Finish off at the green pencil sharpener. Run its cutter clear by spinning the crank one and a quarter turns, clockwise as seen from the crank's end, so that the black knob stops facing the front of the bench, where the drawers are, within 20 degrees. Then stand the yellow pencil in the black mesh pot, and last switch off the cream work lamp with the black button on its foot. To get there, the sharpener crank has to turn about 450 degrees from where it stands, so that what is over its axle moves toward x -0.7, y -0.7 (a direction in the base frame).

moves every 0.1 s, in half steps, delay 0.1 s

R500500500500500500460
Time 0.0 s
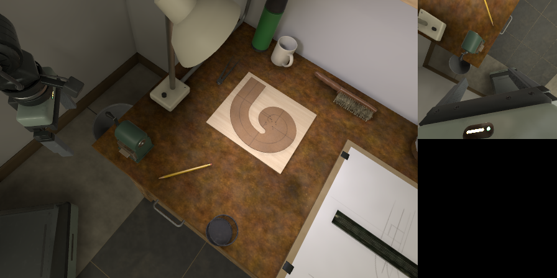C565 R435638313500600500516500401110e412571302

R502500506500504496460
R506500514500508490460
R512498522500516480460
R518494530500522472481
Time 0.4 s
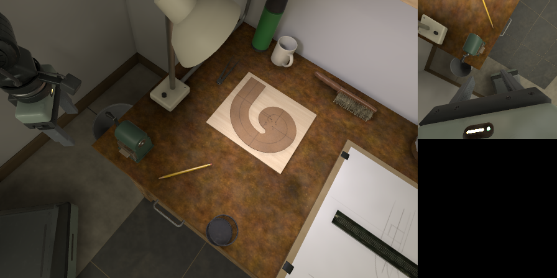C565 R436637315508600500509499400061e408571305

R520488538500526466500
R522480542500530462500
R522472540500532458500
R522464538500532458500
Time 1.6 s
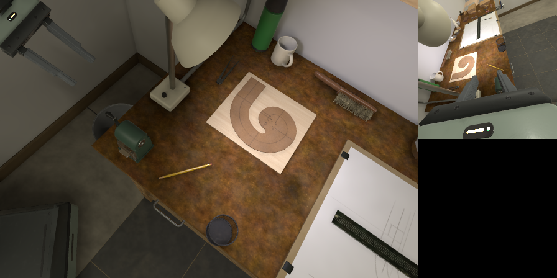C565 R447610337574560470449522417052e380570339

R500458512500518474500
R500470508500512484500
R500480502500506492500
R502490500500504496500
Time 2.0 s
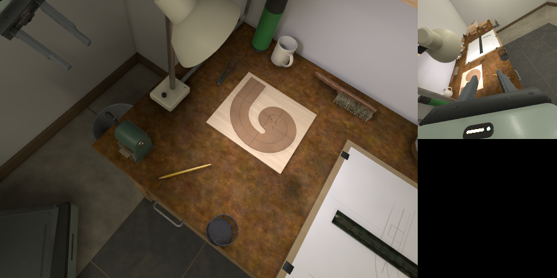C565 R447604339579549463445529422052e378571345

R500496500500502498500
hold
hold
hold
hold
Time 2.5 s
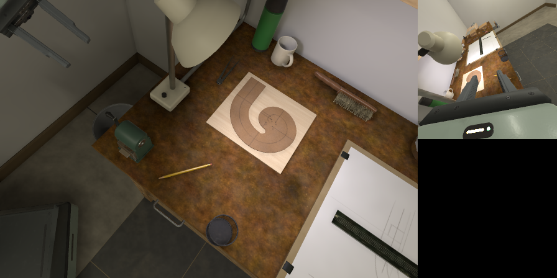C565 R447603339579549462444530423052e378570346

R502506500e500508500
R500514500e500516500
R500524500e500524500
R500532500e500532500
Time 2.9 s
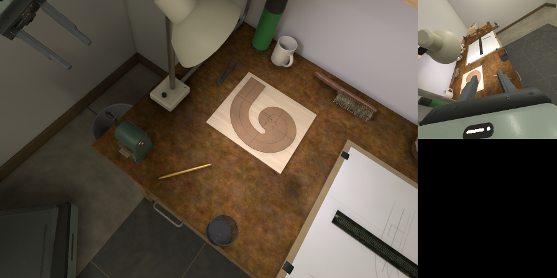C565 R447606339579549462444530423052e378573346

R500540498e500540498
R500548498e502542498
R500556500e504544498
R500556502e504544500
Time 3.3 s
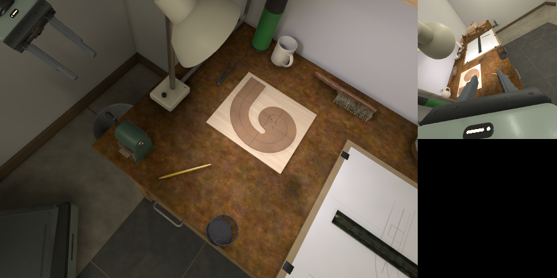C565 R447616339578550462444530423052e378583346

R500552500e502544500
R500550500e500544500
R500548500e500544500
R500548500e500544500
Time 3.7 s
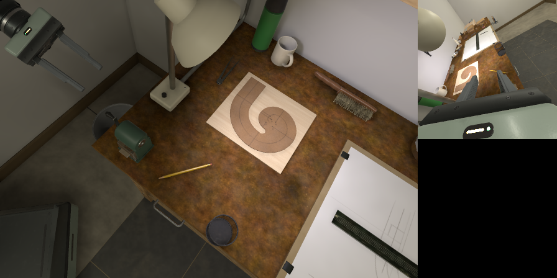C565 R447626339578550462444529423052e378593346

R500548500e500544500
R500548500e500544500
R500552500e500544500
R500552500e500544500
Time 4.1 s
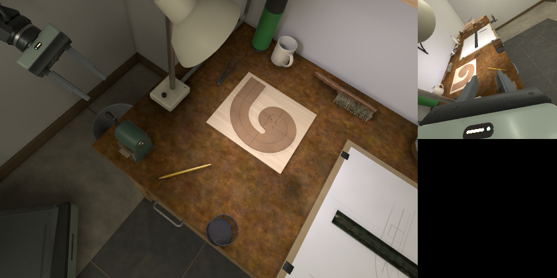C565 R447636339578550462444529423052e378603346

R500550500e500544500
R500548500e500544500
R500546500e500544500
R498550500e500544500
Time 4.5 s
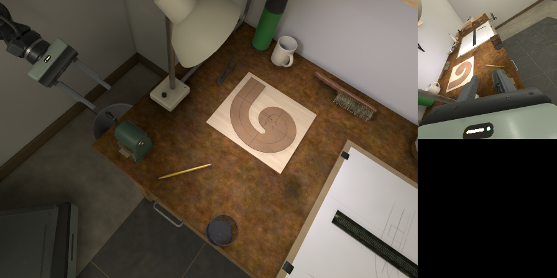C565 R447646339578550462444530423052e378613346

R498552500e500544500
R500550500e500544500
R500546500e500544500
R500548500e500544500
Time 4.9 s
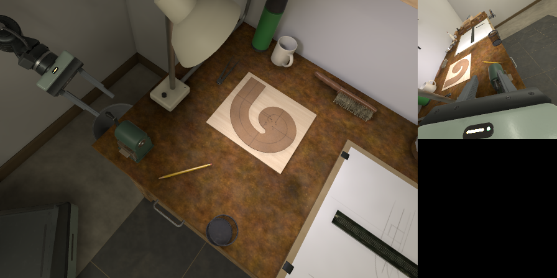C565 R447656339578550462444530423052e378623346

R500548500e500544500
R500546500e500544500
R500540500e498544500
R500530500e498538500
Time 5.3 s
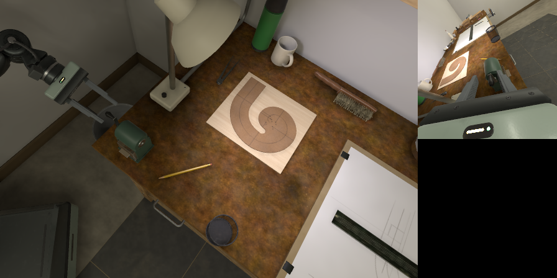C565 R447666339578549462444530423052e378633346

R500520500e500524500
R500508500e500510500
hold
hold
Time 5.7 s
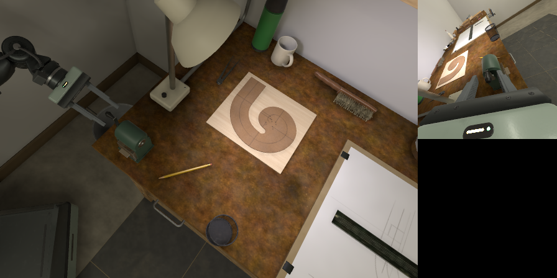C565 R447668339579549462444530423052e378636346

R502500496500500500462
R504502494
hold
hold
hold
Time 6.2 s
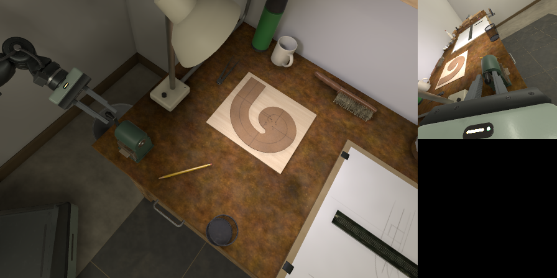C565 R447668338579549462444530423017e378636345

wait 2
R494502492
R488504484500498502500
R480512474500498508500
R478520470500498512500
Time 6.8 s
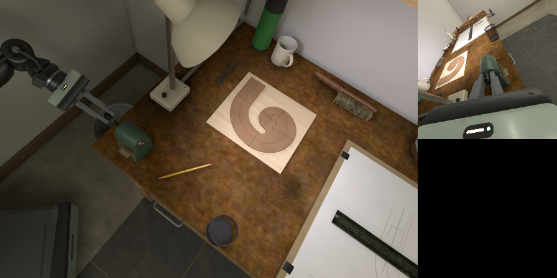C565 R446669336579549463445529422017e376636342

R480532472500496518500
R482542478502496524500
R490550488504496528507
R496552498504494530500
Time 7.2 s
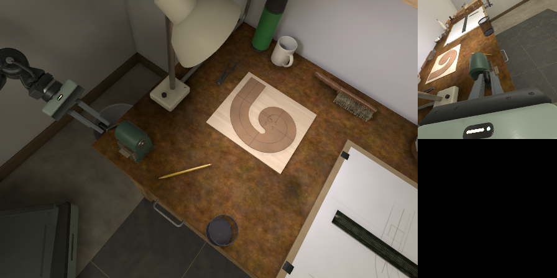C565 R441676331572561466443523421017e377636335

R502552508506494530500
R508550514508496528500
R512544520508496526500
R516538526508498526500
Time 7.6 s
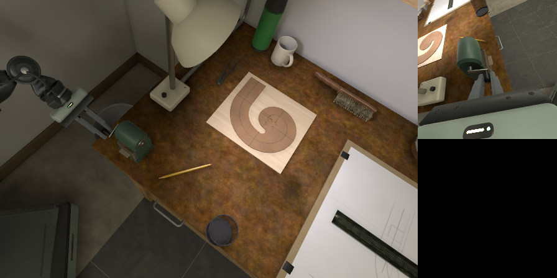C565 R442687333559576472443515419017e386636335

R520526530506498520500
R524514534504498512500
R526502536500500502500
R528492536498500492500
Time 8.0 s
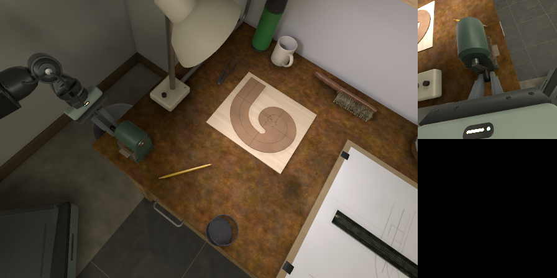C565 R446692339549584476442511419017e396636340

R526478532496500484500
R522466528492502478500
R518458522492504474500
R510452514492504472500
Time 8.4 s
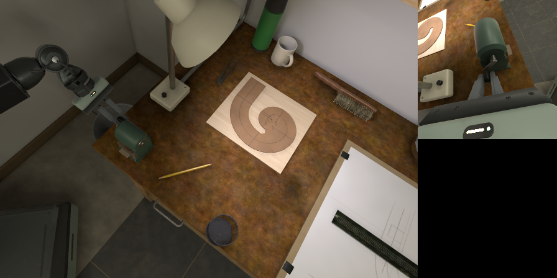C565 R452687346559576472442515420017e394636349

R504448504492504470500
R498446496494504470500
R492450486496506474500
R486454480496506476500
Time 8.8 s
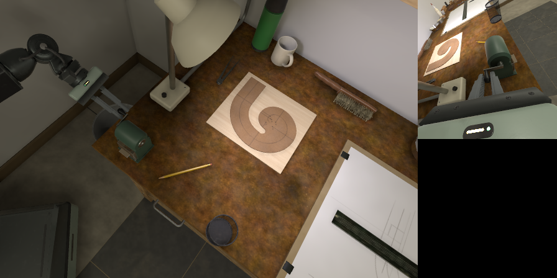C565 R453676346572560466444523421017e386636351

R482462472498506480500
R478470468498504486500
R474482464498502492500
R474494462500502498500
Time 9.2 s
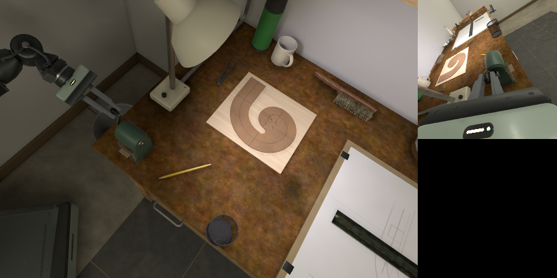C565 R449669340579549463445529422017e379636346

R472508462500500506500
R474520464500498512500
R480532472500496518500
R484540478502496524500
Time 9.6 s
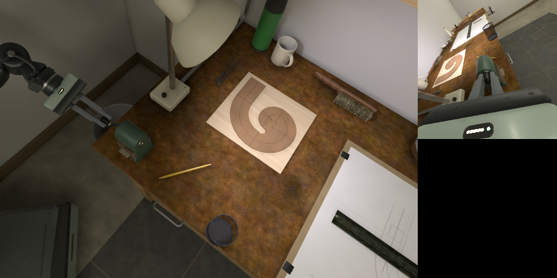C565 R443672333577553464445527421017e375636338

R490538486502496522500
R494534492502498518500
R498526498502498514500
R500516500
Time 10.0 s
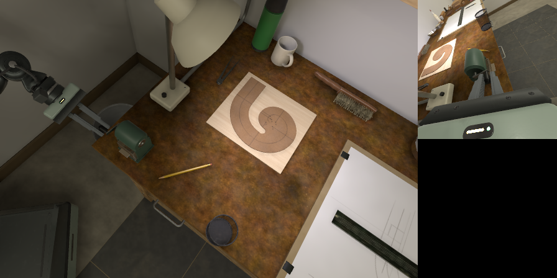C565 R441679331569564467443521420018e378636335

R500506500500500504500
R500502500500500502500
hold
hold
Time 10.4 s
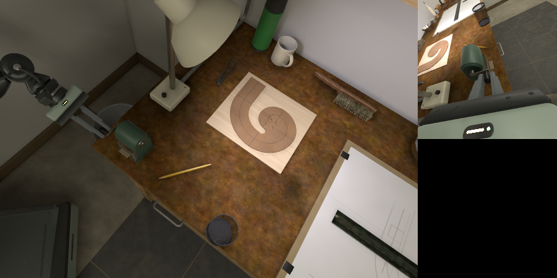C565 R441680331568566468443519420017e378636335

R500498500500500502515
hold
hold
hold
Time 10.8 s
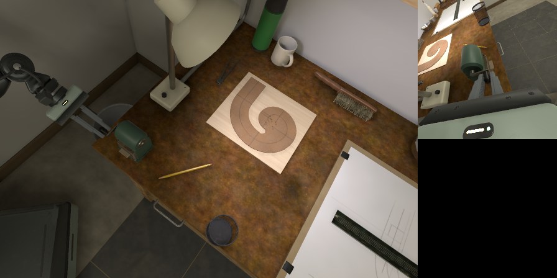C565 R441680331567567468443519420032e379636335

hold
hold
R498492500498500494500
R492476504494498486500
R488462490488494484500
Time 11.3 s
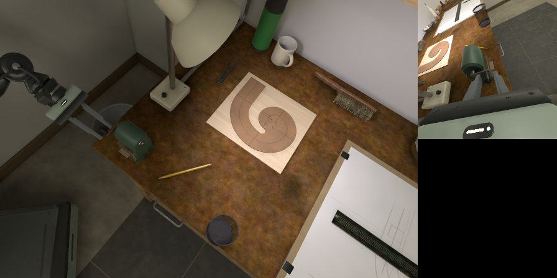C565 R441678331570563467444520419032e376636335

R490456464482486484500
R505472432480478494500
R529502408482474508500
R553522402486472516500
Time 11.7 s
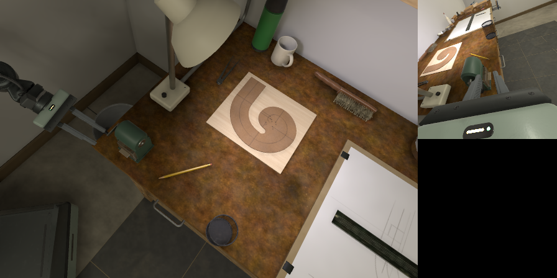C565 R442673318577556470458510410032e372636321

R571530411490470520500
R585534425494466520500
R597536439496464520500
R606536457498462520500
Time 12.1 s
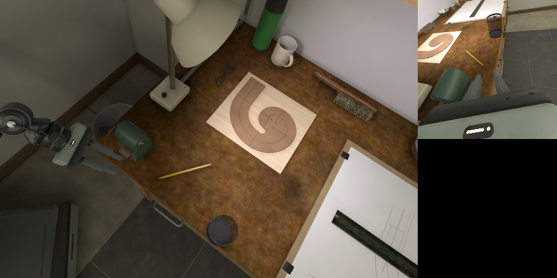C565 R460680301573566485480500402032e389636299

R612536479500460522500
R614538497502456524500
R606542513500456528500
R584542523498460530500
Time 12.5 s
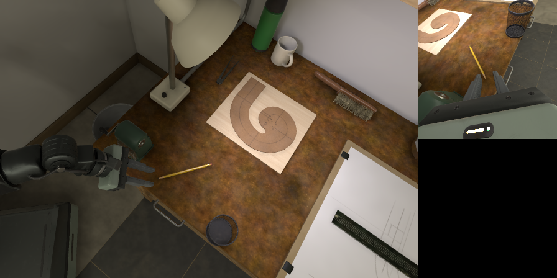C565 R483689299561579506511499401032e418636287

R556536527498470528500
R530526526496478524500
R514518520496486516500
R506510512498492510500
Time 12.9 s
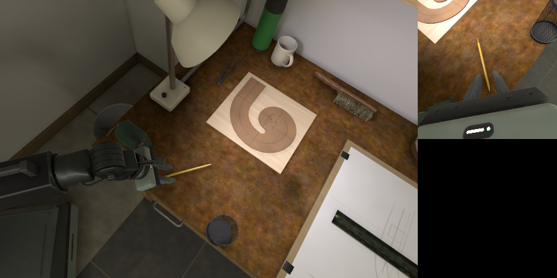C565 R492695304545588513529500404032e437636288

R502506506
hold
R500500502498500502500
hold
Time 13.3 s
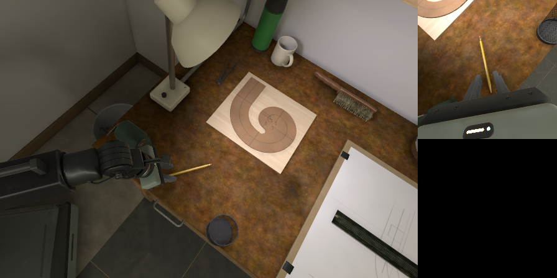C565 R492696304543589513530500405032e439636289

R500500500500500500500
R500500500
hold
R500502500500500504500
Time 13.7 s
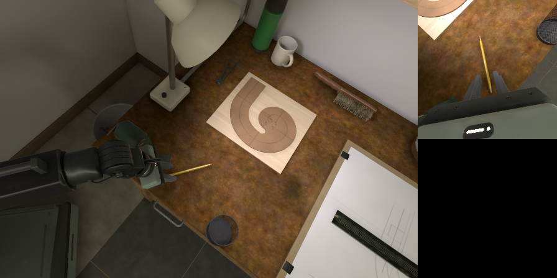C565 R492696304543589513530500405032e439636289

R500508500496500510500
R500514500494500516500
R500518500494500520500
R500518498494500522500
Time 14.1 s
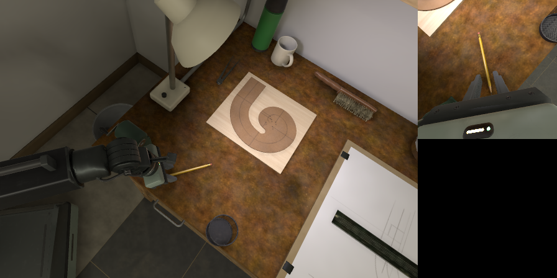C565 R492698304533594511530500405032e446636291

R500518500492500522500
R500514500492500520500
R500508500494500516500
R498504500498500510500
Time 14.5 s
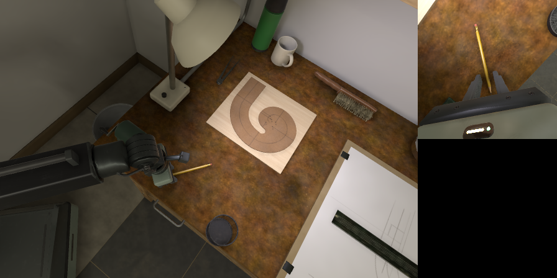C565 R492701304519598506530500405032e455636294

R498502500498500506500
hold
hold
R500500500500500500468
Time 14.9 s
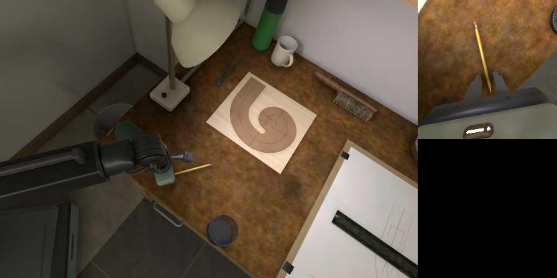C565 R492702304517598505530500405032e457636295

hold
hold
hold
hold
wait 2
